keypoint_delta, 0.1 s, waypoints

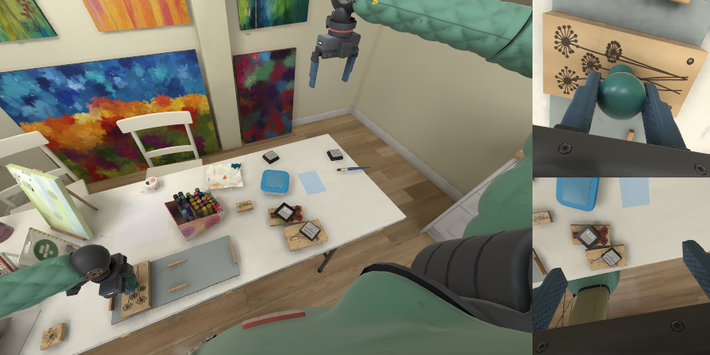R 199 283 650, 0 100 0, 94 0 35, 110. L -458 753 178, 0 100 0, -36 0 93, 39. Base. Camera 832, 0 76 65, 100 0 0

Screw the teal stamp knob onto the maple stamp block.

R500500500501501501501500500 L501506500522500494474500506 B500500500
